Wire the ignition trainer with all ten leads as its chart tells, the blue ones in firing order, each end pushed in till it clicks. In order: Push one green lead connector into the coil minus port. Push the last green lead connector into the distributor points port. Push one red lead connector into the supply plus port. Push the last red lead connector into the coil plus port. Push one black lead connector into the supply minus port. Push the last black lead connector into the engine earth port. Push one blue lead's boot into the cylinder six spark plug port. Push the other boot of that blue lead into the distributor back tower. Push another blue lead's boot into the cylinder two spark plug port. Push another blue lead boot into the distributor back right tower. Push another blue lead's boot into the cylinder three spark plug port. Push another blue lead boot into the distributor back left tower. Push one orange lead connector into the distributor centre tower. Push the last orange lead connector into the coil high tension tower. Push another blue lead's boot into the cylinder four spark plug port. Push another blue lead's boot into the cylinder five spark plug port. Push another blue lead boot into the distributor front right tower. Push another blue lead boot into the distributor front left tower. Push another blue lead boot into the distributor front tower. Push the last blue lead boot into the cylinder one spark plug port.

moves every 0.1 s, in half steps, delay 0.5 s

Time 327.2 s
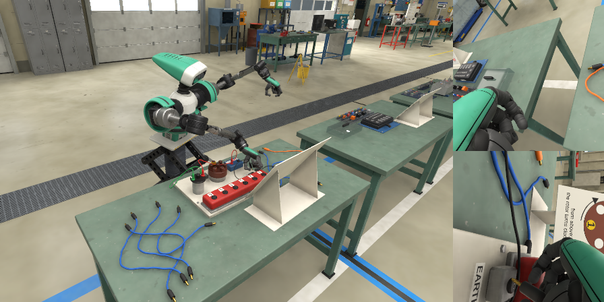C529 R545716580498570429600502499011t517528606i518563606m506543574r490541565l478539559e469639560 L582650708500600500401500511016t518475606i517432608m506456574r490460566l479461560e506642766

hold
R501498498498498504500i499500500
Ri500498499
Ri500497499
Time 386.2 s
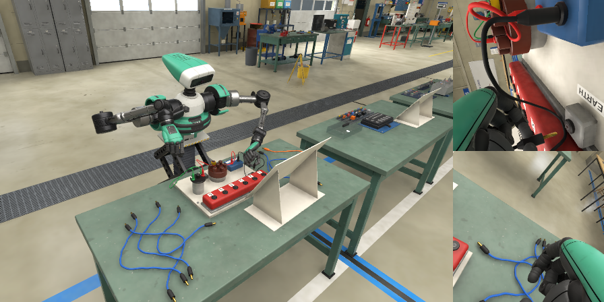C529 R451658518500600501552501415010t517529606i518564608m507544574r490540566l478539559e361640558 L546709580534556424591500541001t517466607i519445609m507455562r490457556l478458551e564654704

L500506500
L500506500
L500506500
L500504500
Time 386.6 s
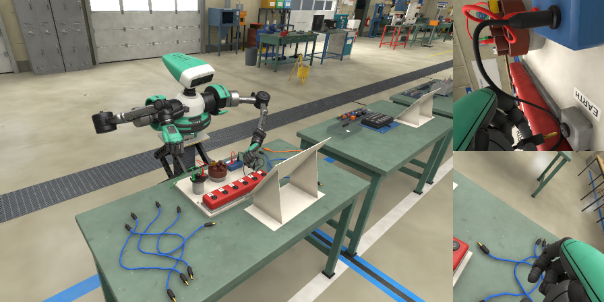C529 R451658518500600501552501415010t517529606i518564608m507544574r490540566l478539559e361640558 L546711581533556424591503541001t517466607i519445609m507455562r490457556l478458551e563656704

L500504500
L499504502
L498504504
L497504505
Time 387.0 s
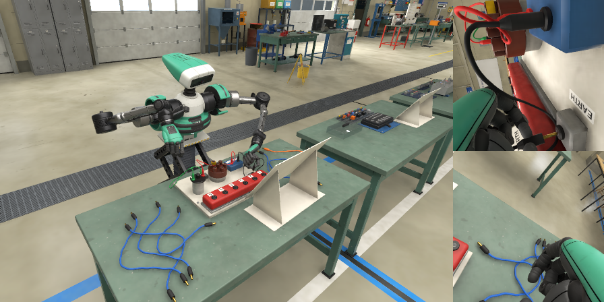C529 R451658518500600501552501415010t517529606i518564608m507544574r490540566l478539559e361640558 L545712581532556424591503541001t517466607i519445609m507455562r490457556l478458551e563657704

L498504504t501493497
L499506502t501492496i501508495
L500508500t501491496i501509495
L500510500t501490495i502510494
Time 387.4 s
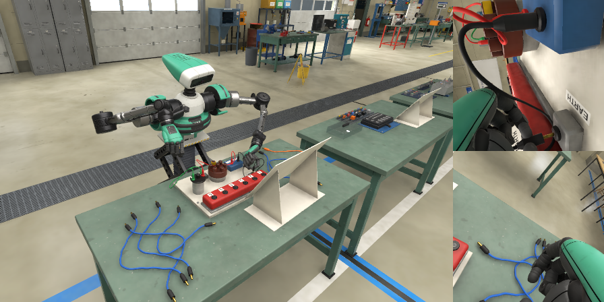C529 R451658518500600501552501415010t517529606i518564608m507544574r490540566l478539559e361640558 L545713581532556424591503541001t517466607i519445609m507455562r490457556l478458551e563657704

L499510502t502489494i503511493
L499510502t502488493i502512492
Li503512492
hold
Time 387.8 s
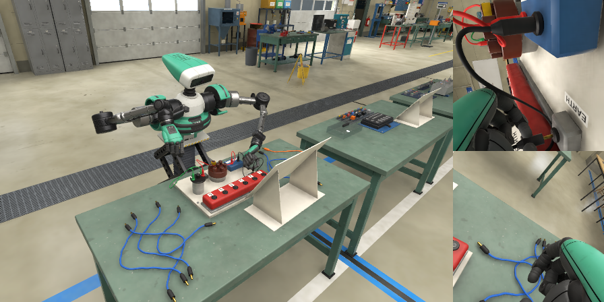C529 R451658518500600501552501415010t517529606i518564608m507544574r490540566l478539559e361640558 L545714581533555423591503541001t517466607i519445609m507455562r490457556l478458551e563657704

hold
hold
L500502500
Lt502485492i503514491
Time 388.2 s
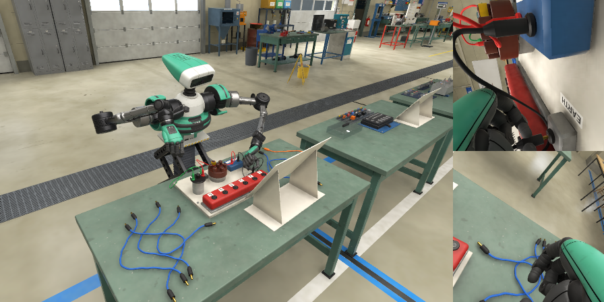C529 R451658518500600501552501415010t517529606i518564608m507544574r490540566l478539559e361640558 L545715581532556424591503541001t517466607i519445609m507455562r490457556l478458551e563658704

L500504500500496500500i503515490
L500508500
L500508500500500500500
L502510501502504501500
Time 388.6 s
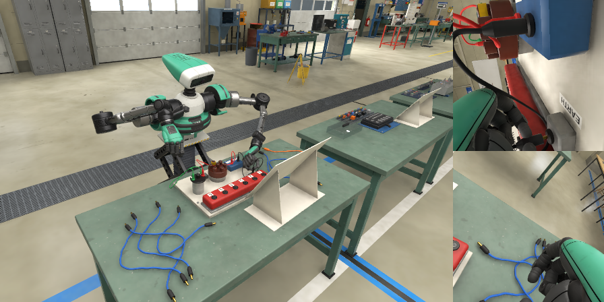C529 R451658518500600501552501415010t517529606i518564608m507544574r490540566l478539559e361640558 L545715581532556424591503541001t517466607i519445609m507455562r490457556l478458551e563658704

L502512501502506501500
L502514501
L502514501
L500514500500496500500
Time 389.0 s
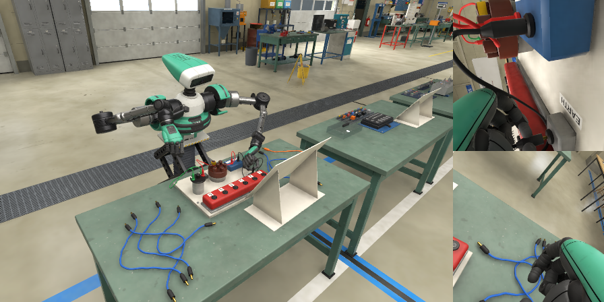C529 R451658518500600501552501415010t517529606i518564608m507544574r490540566l478539559e361640558 L545715581534555424590503542001t516466607i519445609m507455562r490457556l478458551e563658704

L500516500502494501500
L500518500502496501500
L500520500502500501500
L502520501502504501500
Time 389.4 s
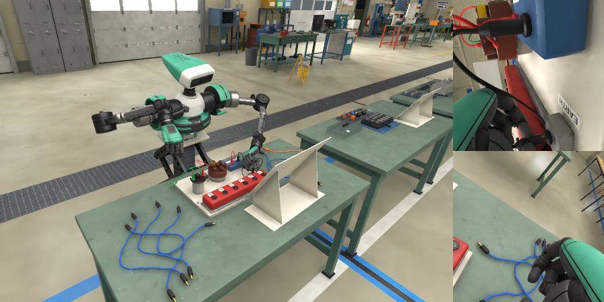C529 R451658518500600501552501415010t517529606i518564608m507544574r490540566l478539559e361640558 L545716581531556423592503540001t515466606i519445609m507455562r490457556l478458551e563660704

L502516501
hold
L501518498
hold
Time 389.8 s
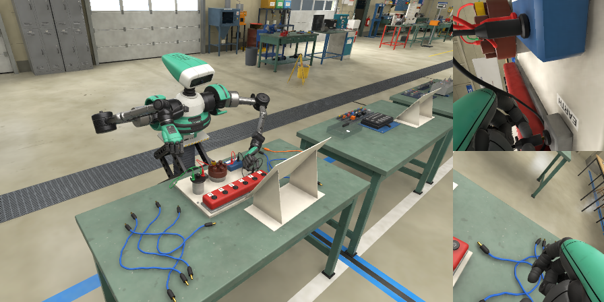C529 R451658518500600501552501415010t517529606i518564608m507544574r490540566l478539559e361640558 L545717581534556424590503543001t515466606i519445609m507455562r490457556l478458551e563659704

hold
hold
L500506500t504486493i502514491m500500501r500500501
L501496503t504492496i501507494m500501504r500501503l501501502
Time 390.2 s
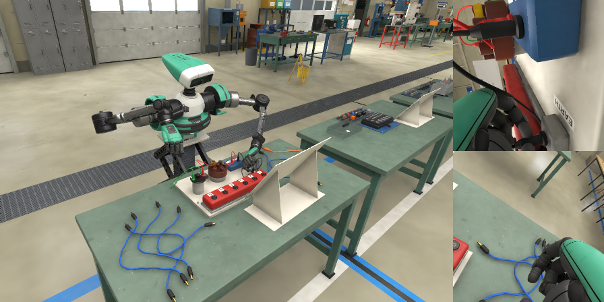C529 R451658518500600501552501415010t517529606i518564608m507544574r490540566l478539559e361640558 L545717581532555423591504541001t515465606i519445609m507455562r490457556l478458551e563660704

L499480517500500500500t503501499i500496498m500501506r500501504l501502505
L498458532t502505501i499491499m500502508r500502508l501502507
L513430539501494503500t501507502i499491499m500500506r500501504l500501506
L529414536502486510500t500505501m499500506
L543414522503476517500i499498500r500500502l500500502
L550424510504466520500m500500502
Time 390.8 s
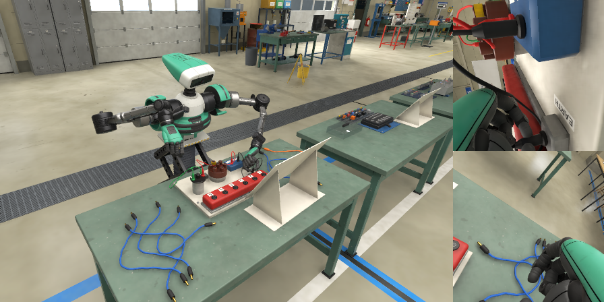C529 R451659517500600501552501415010t517529606i518564608m507544574r490540566l478539559e361640558 L545716582532556424591504541001t517465606i519443609m507456566r490458558l479460553e562659705

L553432505505462522500
L553436505506460525500r500500502
L550444506505458527500
L547450509505456527500
